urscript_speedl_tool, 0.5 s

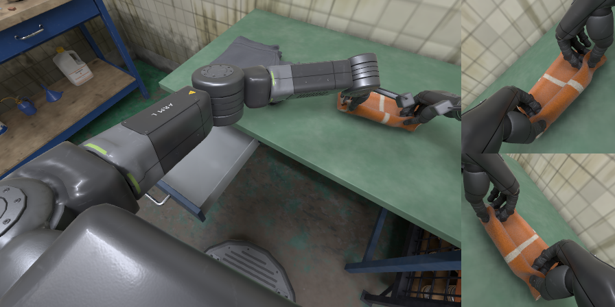R 501 469 390, 0 99 12, 5 -12 99, 3, tips 17 42 123, 23 61 126, 4 60 125, -12 52 121, -27 55 110. L 359 470 449, 7 99 8, -67 11 -73, 6, tips 18 -46 123, 22 -67 126, 5 -66 125, -12 -58 121, -28 -62 109. Base. Head 26 54. Camera 1324, -3 85 52, 100 4 0

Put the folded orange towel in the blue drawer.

speedl(in_tool([-0.001, 0.019, -0.072, 0.03, 0.00, -0.01]), a=5) # right
rq_move(254) # right
set_thumb([0.000, 0.000, 0.000]) # right
set_index([0.000, 0.000, 0.000]) # right
set_middle([0.001, -0.002, -0.001]) # right
set_ring([0.000, -0.002, 0.000]) # right
set_little([0.000, 0.000, 0.000]) # right
speedl(in_tool([-0.004, -0.020, -0.075, -0.02, 0.00, 0.01]), a=5) # left
rq_move(255) # left
set_thumb([0.000, 0.000, 0.000]) # left
set_index([0.000, 0.000, 0.000]) # left
set_middle([0.000, 0.000, 0.000]) # left
set_ring([0.000, 0.000, 0.000]) # left
set_little([0.000, 0.000, 0.000]) # left
set_base([0.000, 0.000, 0.000])
set_head([0.00, 0.00])
